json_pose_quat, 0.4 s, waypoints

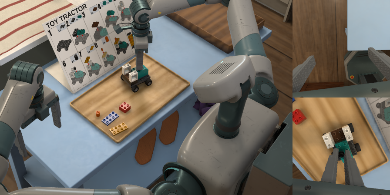R 572 -301 104, 0 0 -100, 69 -73 0, 14. L 517 252 247, 0 0 -100, 0 -100 0, 128. Camera -217 749 1358, 39 -55 -74, -79 -61 3
{"right": {"position": [0.572, -0.301, 0.104], "rotation": [0.001, 0.929, 0.369, 0.002], "gripper": 0.014}, "left": {"position": [0.517, 0.252, 0.247], "rotation": [0.000, -1.000, -0.001, 0.001], "gripper": 0.128}}

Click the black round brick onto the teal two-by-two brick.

{"right": {"position": [0.572, -0.302, 0.107], "rotation": [0.000, 0.929, 0.369, -0.001], "gripper": 0.000}, "left": {"position": [0.518, 0.252, 0.247]}}
